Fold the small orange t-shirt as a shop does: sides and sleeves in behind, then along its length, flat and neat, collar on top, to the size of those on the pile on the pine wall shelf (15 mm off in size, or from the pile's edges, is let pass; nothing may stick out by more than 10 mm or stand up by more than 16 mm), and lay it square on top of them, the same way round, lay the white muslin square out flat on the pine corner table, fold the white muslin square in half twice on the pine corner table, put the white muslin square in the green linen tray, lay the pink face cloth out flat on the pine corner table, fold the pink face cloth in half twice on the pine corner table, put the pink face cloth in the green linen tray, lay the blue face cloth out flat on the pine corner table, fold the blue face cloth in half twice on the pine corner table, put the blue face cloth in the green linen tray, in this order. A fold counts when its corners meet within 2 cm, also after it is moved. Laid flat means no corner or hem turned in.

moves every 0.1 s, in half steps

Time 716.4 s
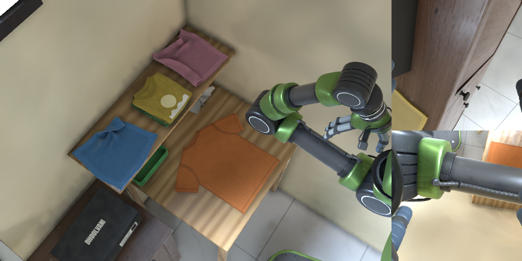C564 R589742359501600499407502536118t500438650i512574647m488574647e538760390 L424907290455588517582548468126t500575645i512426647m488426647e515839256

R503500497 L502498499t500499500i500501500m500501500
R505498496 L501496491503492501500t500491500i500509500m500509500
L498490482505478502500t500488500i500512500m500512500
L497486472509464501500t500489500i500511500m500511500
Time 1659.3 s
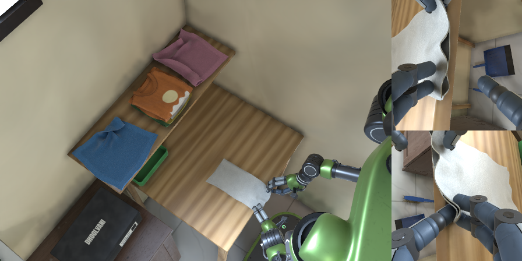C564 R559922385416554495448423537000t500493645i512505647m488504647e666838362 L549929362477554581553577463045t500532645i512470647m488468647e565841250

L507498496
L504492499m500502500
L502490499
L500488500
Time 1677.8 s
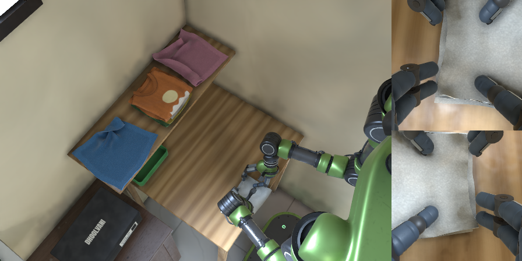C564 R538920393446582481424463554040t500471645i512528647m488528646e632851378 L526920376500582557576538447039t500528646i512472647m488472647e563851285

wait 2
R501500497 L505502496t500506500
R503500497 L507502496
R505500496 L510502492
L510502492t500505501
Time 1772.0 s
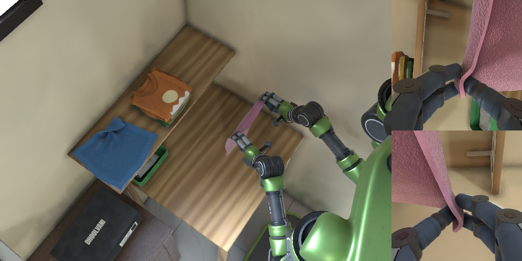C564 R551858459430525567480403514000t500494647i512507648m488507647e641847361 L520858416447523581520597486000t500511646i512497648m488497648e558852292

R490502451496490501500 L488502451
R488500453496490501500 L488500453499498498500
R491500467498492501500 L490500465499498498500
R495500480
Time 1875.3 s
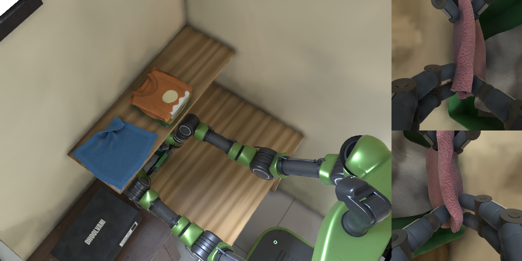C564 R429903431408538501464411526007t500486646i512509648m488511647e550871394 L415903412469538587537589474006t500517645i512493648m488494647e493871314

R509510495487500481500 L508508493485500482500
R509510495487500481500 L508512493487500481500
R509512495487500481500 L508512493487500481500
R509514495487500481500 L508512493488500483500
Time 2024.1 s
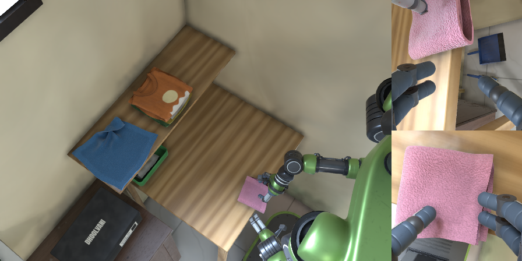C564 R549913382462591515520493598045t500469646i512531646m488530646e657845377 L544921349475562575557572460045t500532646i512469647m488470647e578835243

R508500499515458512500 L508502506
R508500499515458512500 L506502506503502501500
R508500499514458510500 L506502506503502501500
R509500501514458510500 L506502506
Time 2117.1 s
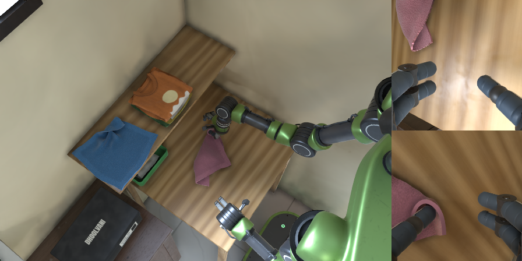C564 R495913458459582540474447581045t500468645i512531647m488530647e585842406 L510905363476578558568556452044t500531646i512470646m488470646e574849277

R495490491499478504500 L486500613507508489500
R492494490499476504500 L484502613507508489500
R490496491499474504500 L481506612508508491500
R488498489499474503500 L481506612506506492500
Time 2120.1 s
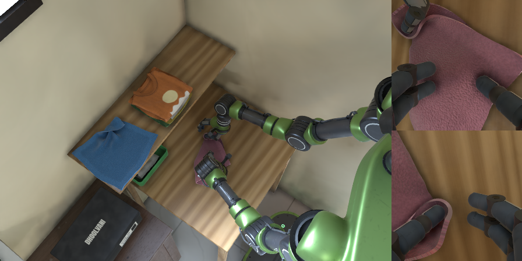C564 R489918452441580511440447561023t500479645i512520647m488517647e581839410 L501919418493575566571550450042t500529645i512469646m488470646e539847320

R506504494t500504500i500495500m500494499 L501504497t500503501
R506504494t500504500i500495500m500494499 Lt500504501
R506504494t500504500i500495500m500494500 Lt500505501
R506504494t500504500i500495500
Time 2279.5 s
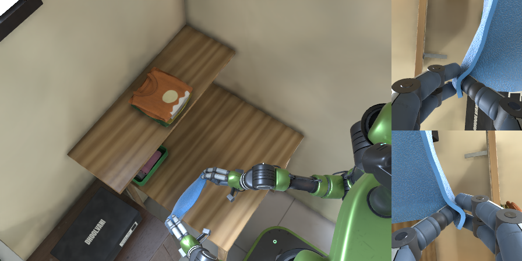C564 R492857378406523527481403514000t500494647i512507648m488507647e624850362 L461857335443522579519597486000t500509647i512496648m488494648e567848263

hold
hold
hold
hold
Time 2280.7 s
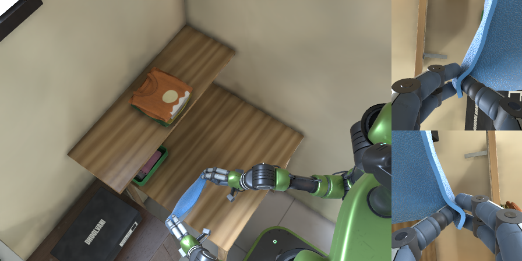C564 R492857378406523527481403514000t500494647i512507648m488507647e624850362 L461857335443522579519597486000t500509647i512496648m488494648e567848263

hold
hold
hold
B500497500
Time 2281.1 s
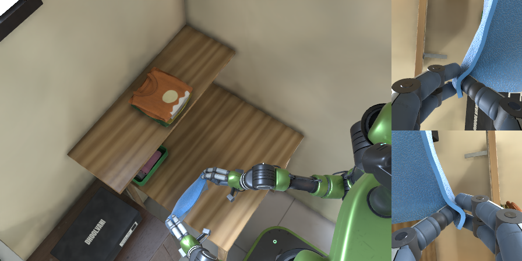C564 R492857378406523527481403514000t500494647i512507648m488507647e624850362 L461857335443522579519597486000t500509647i512496648m488494648e567848263

B500485500
B500469500
B499457500
B499454500
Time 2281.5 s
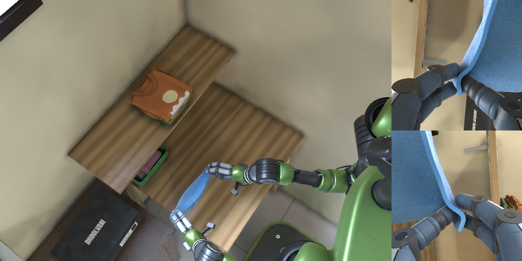C564 R497857385406523527480403514000t500494647i512507648m488507647e630850371 L467857343444522579520597487000t500509647i512496648m488494648e574848272

B499458500
B500470500
B500487500
hold
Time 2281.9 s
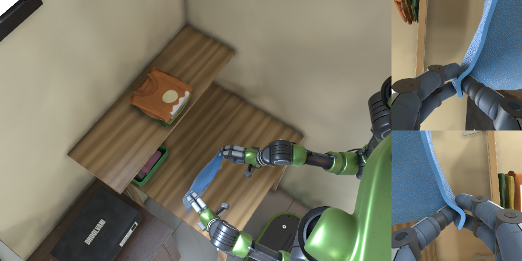C564 R508857400406522526481403515000t500494647i512507648m488507647e638850382 L477856357443523579519597486000t500509647i512496648m488494648e582848284

hold
hold
hold
hold
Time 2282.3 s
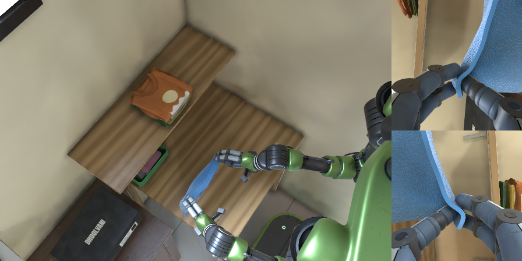C564 R504857395406523527480403514000t500494647i512507648m488507647e637850381 L474857353443522579520597487000t500509647i512496648m488494648e581848283

hold
hold
hold
hold
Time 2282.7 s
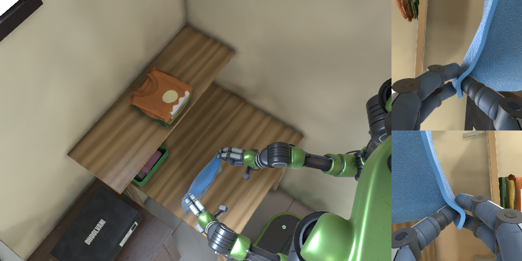C564 R506857397406523527481403514000t500494647i512507648m488507647e638850381 L476857355443522579519597486000t500509647i512496648m488494648e582848283

hold
hold
hold
hold
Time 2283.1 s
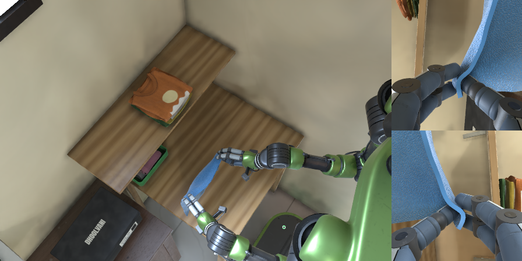C564 R506857397406523527481403514000t500494647i512507648m488507647e638850381 L475857355443522579519597486000t500509647i512496648m488494648e582848283

hold
hold
hold
hold
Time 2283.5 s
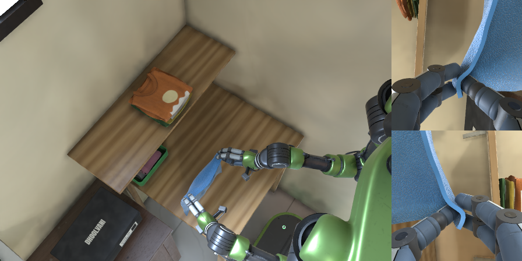C564 R506857397406523527481403514000t500494647i512507648m488507647e638850381 L475857355443522579519597486000t500509647i512496648m488494648e582848283

hold
hold
R498502530 L497502528
R491506560 L491504560
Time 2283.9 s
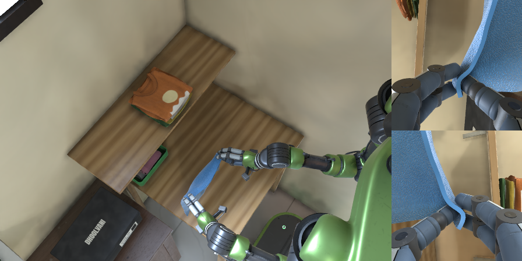C564 R506857398406523526481403514000t500494647i512507648m488507647e638850381 L475857355443522579519597486000t500509647i512496648m488494648e581848283

R487508587 L485506585
R484510596 L482508595
R484510601 L483508599
R484510601 L485508598
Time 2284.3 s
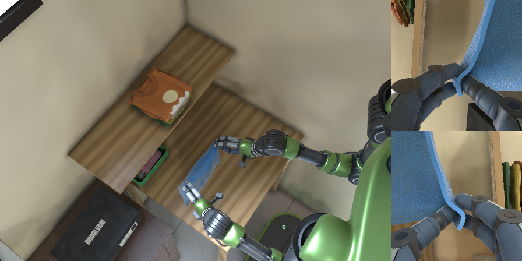C564 R503859412406523526481403514000t500494647i512507648m488507647e633851379 L472858369443522579519597486000t500509647i512496648m488494648e572850283

R485510600 L484508596
R486510596 L485510592499502498500
R485512587 L483512586
R483514582499500498500 L481514580
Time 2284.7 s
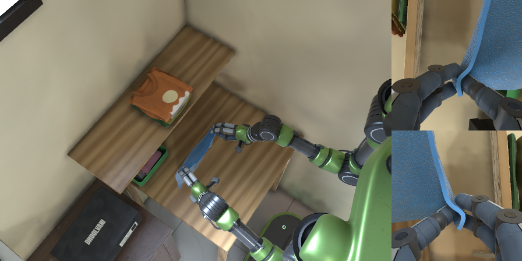C564 R500861427406523526481403514000t500494647i512507648m488507647e626851380 L469860384444523579520597486000t500509647i512496648m488494648e562851289

R481516574 L479516575
R480518570 L479518568497500499500
R481518561499500498500 L483520561
R486520551 L486520551
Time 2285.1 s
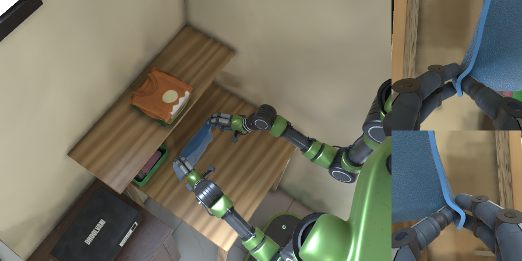C564 R497864438406523526480403515000t500494647i512507648m488507647e619851384 L466863395444524579521597485000t500509647i512496648m488494648e554851295

R493522536499502496500 L493522536499500498500
R503524520 L503522520499500496500
R510526505499500496500 L510524505
R517526494497500497500 L517526494497500497500
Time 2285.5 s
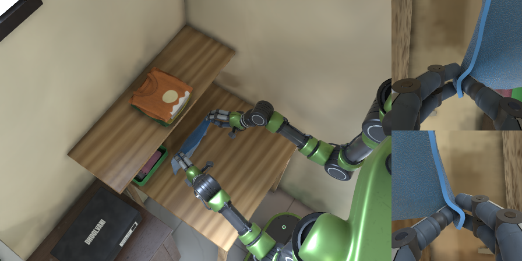C564 R496868443407525526478404515000t500494647i512507648m488507647e616851385 L465867400444525579522596485000t500509647i512496648m488494648e552851298

R523528486497500497500 L523530486497500497500
R524528483497500497500 L524528483497500497500
R519520487499500496500 L520522485
R512512492
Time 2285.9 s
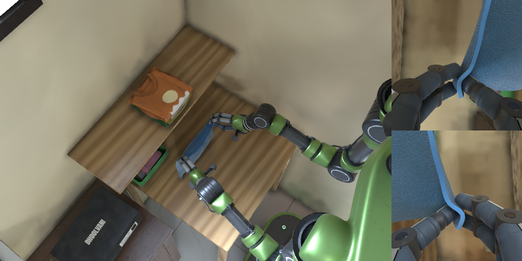C564 R499872441407527526477404517000t500493647i512507648m488507647e619851384 L468871398445527579523596483000t500509647i512496648m488494648e554851296

L505504496499500498500
hold
hold
hold
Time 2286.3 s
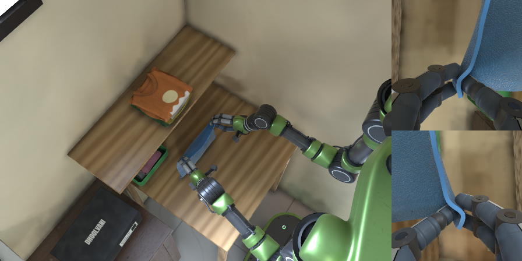C564 R500873441407528526476404517000t500493647i512507648m488507647e620852383 L469872398445528579524595483000t500509647i512496648m488494648e555851295

hold
hold
hold
hold
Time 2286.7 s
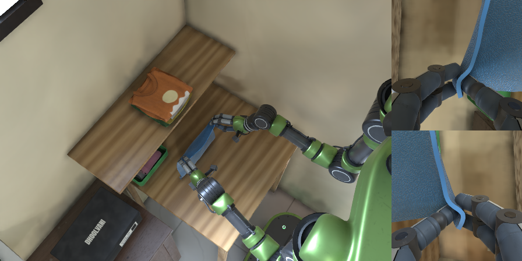C564 R500873441407528526476404517000t500493647i512507648m488507647e620852383 L469872398445528579524595483000t500509647i512496648m488494648e555851295

hold
hold
hold
hold
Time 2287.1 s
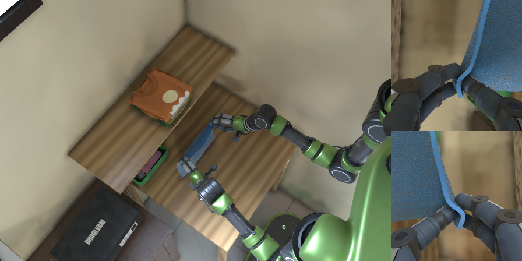C564 R500873441407528526476404517000t500493647i512507648m488507647e620852383 L469872398445528579524595483000t500509647i512496648m488494648e555851295

hold
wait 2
R517498488 L517500488
R532500476 L532502476
R546502467 L546502467
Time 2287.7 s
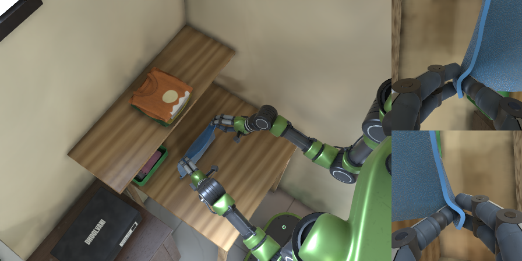C564 R501873440408528526476405517000t500493647i512507648m488507647e621852382 L470872397445528579524595483000t500509647i512496648m488494648e556852294

R550502462497500499500 L552502461499500498500
R552504461 L552506461
R550508462 L551508464497500499500
R551516464499500496500 L550514466497500497500
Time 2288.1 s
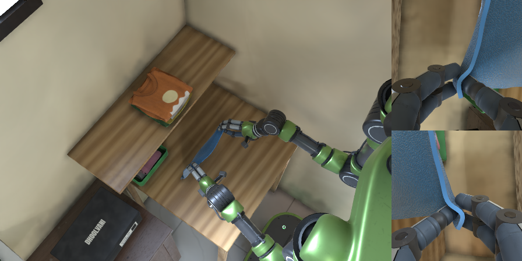C564 R509874434408529525475405518000t500493647i512507648m488506647e629851377 L478873391445529578525595482000t500509647i512496648m488495648e562851287

R550520466496500495500 L550520466496500495500
R550524466496500495500 L549524464496500495500
R549526464496500493500 L549528464496500495500
R547530465496500493500 L547530465496500493500
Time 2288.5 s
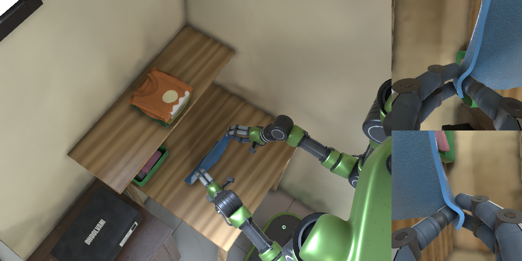C564 R517878429409532525472406520000t500493647i512507648m488506647e636850373 L486877386446532578527594480000t500509647i512496648m488495648e567850281

R546532467496500493500 L548534467495500491500
R544536468495500491500 L544536468495500491500
R543540471493500492500 L541538471495500491500
R539542472492500490500 L539542472493502492500
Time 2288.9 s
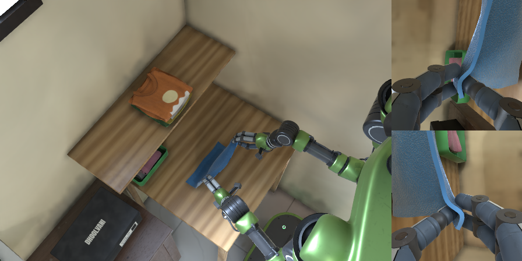C564 R524883424410537524468408522000t500493647i512507648m488506647e642849370 L493883381447537577532592478000t500509647i512496648m488495648e571849276

R537544473492500490500 L537544473492502490500
R536544475492500490500 L535546473492500490500
R536546475492500490500 L536546475492500490500
R536546475492500490500 L536546475492500490500
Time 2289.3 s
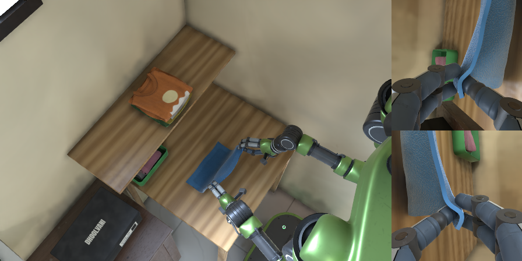C564 R529891420412542522464411526000t500493647i512507648m488506647e646847368 L498890377450542575536589474000t500509647i512496648m488495648e574848272

R534544476492500490500 L534544476492500490500
R525532481 L525530481
R515518489
L507506496
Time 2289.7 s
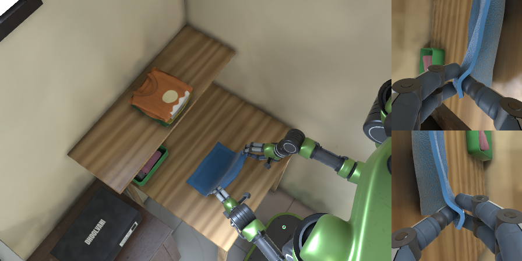C564 R534896417414547521460413529000t500493647i512507648m488506647e648846366 L503895374452547574540587471000t500509647i512496648m488495648e575847270

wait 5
L500500500
hold
hold
R514514491499500496500 L511516490499500496500
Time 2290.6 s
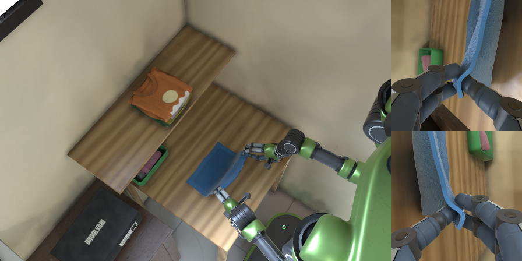C564 R534897417414547521460413529000t500493647i512507648m488506647e648846366 L503896374452547574540587471000t500509647i512496648m488495648e575847270

R526530483496500493500 L523532482496500493500
R536544475495500491500 L535544473492500490500
R539548472492500490500 L539548472492500490500
R540550469492500490500 L541548471492500490500
